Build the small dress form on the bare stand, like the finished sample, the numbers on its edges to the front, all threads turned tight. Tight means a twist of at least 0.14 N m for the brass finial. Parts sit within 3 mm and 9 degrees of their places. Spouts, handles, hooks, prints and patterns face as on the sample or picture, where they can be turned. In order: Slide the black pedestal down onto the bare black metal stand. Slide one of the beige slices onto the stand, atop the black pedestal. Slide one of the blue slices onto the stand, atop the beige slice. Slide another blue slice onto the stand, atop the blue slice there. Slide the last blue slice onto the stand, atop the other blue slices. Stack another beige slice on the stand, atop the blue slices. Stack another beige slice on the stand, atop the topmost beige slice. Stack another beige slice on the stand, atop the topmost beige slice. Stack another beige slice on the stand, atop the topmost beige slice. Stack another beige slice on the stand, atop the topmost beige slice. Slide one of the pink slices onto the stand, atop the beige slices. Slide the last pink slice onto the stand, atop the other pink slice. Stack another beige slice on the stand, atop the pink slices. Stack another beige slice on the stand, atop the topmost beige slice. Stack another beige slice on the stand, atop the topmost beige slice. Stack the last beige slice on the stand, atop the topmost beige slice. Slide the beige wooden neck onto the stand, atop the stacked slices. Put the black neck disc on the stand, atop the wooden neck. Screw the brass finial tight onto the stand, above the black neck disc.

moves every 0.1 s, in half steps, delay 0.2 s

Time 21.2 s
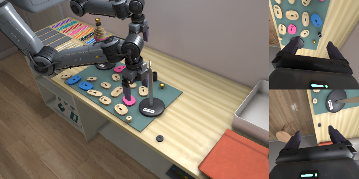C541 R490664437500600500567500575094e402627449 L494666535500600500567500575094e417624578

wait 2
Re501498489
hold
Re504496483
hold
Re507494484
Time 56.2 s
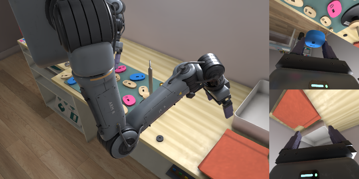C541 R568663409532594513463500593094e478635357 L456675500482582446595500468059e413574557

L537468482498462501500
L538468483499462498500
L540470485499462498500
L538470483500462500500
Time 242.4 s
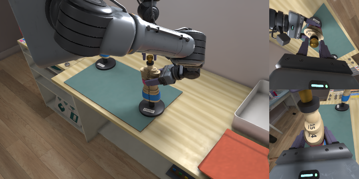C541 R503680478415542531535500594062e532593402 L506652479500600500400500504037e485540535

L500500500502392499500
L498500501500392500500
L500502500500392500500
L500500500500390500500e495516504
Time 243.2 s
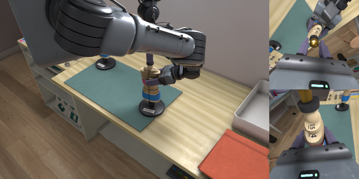C541 R503680478415542531535500594062e532593402 L506651478500600500505500400037e482548539

L500500500500392500500
L500502500500390500500
L500500500500390500500e495512504
L500500500500392500500e503492497
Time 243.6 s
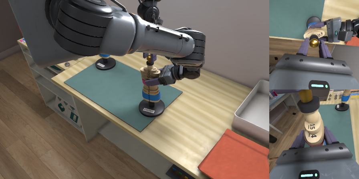C541 R503680478415542531535500594062e532593402 L506652478500600500577500436037e481552540

L500500500501392502500e508490494
L500500500501390502500
L500500500500390500500e497508503
L500500500500392500500e502494499
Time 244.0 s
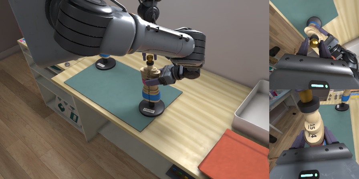C541 R503680478415542531535500594062e532593402 L506652478500600500599500513037e481552540

L501500502500392500500e505486496
L501500502500390500500
L498500501500394500500
L499500498500414500500
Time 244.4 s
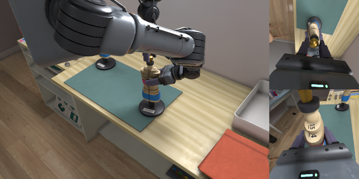C541 R503680478415542531535500594062e532593402 L506652479500600500558500582037e481552540

L500500500500438500500
L500500500500466500500
hold
hold
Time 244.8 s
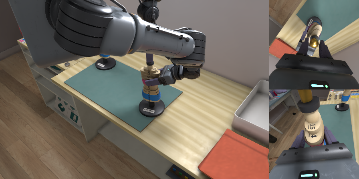C541 R503680478415542531535500594062e532593402 L506652479500600500503500600037e480555541

L500500500500502500463
hold
hold
hold
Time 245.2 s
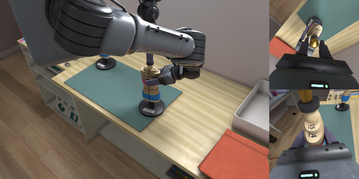C541 R503680478415542531535500594062e532593402 L506652478500600500502500600037e480555541

hold
hold
L500500500500506500500
L500500500500542500500e506484495
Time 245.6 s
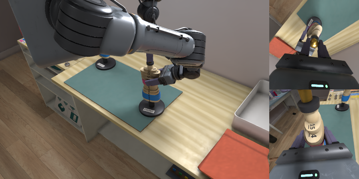C541 R503680478415542531535500594062e532593402 L506652478500600500502500600029e480555541

L500500500500582500500
L500500500500598500500
L500500500500600500500
L500500500500602500500e506482495
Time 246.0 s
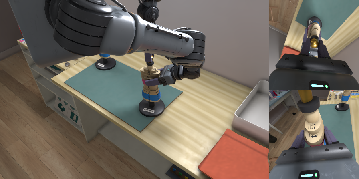C541 R503680478415542531535500594062e532593402 L506652478500600500533500594029e480553540

L500500500500602500500
L500500500500602500500
L500500500500602500500
L500500500500602500500e506480495
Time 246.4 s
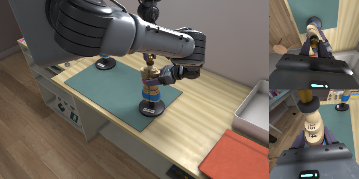C541 R503680478415542531535500594062e532593402 L506652478500600500593500536029e481550539

L500500500500602500500
L500500500500602500500
L500500500500602500500e508480491
L500500500500602500500
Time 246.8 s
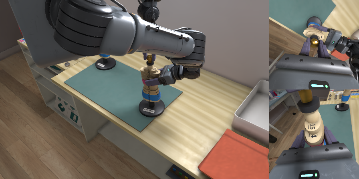C541 R503680478415542531535500594062e532593402 L506652478500600500592500460029e483547538

L500500500500602500500
L500500500500602500500
L500500500500602500500e505482493
L500500500500602500500
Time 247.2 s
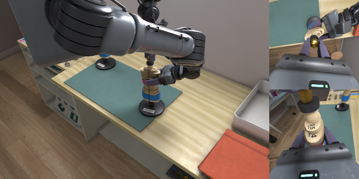C541 R503680478415542531535500594062e532593402 L506652478500600500538500407029e484543536

L500500500500600500500
L500500500500600500500e502498499
L500500500500602500500
L500500500500602500500
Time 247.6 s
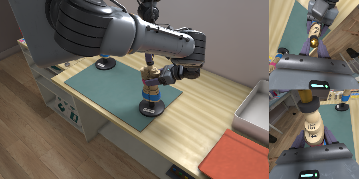C541 R503680478415542531535500594062e532593402 L506652478500600500463500407029e485540535

L500500500500602500500e497502505
L500500500500602500500e495510507
L500500500500602500500
L500500500500602500500
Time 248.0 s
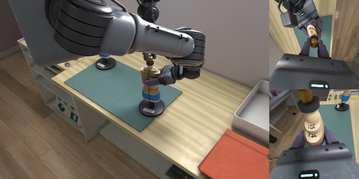C541 R503680478415542531535500594062e532593402 L506652478500600500408500460029e485539535

L500500500500602500500e500502500
L500500500500600500500
L500500500500596500500
L500500500500574500500
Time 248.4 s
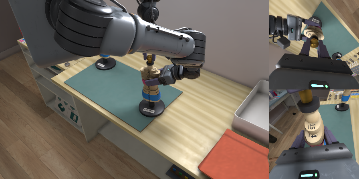C541 R503680478415542531535500594062e532593402 L506652478500600500406500535029e485539535

L500500500500548500500
L500500500501528502500
L500500500501514502500
L500500500500506500500
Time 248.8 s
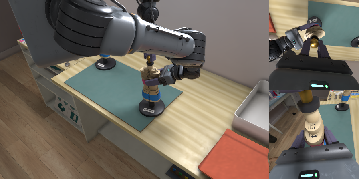C541 R503680478415542531535500594062e532593402 L506652478500600500434500575029e486538534

hold
hold
L500500500500500500510
L500500500500500500509
hold
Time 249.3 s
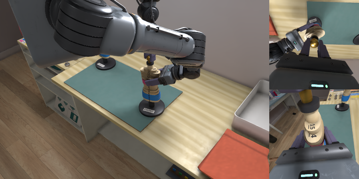C541 R503680478415542531535500594062e532593402 L506652478500600500437500578029e486537534

hold
L500500500501492502500
L500500500500456500500
L500500500500416500500
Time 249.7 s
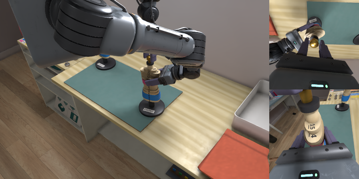C541 R503680478415542531535500594062e532593402 L506652478500600500437500577038e486537534

L498500501500398500500
L501500502500394500500
L500500500500394500500
L500500500500394500500e494518508
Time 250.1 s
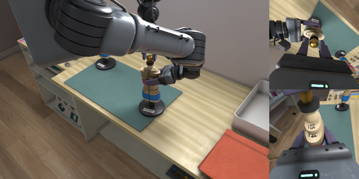C541 R503680478415542531535500594062e532593402 L506652478500600500403500526038e485541535

L500500500500396500500
L498500501500396500500
L500500500500394500500e497514503
L500500500500394500500
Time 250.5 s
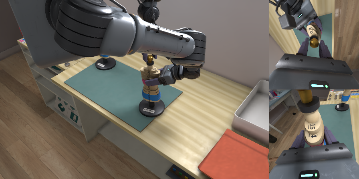C541 R503680478415542531535500594062e532593402 L506652479500600500409500458038e483545537

L500500500500396500500
L498500501500394500500
L500500500502394499500e498514501
L500500500501396502500
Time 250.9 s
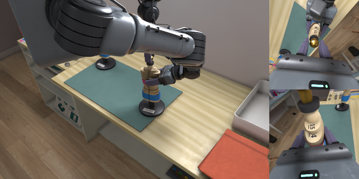C541 R503680478415542531535500594062e532593402 L506652479500600500477500403038e482549539

L502500499500396500500
L500500500500394500500
L500500500500394500500e495512504
L500500500500394500500e498504501
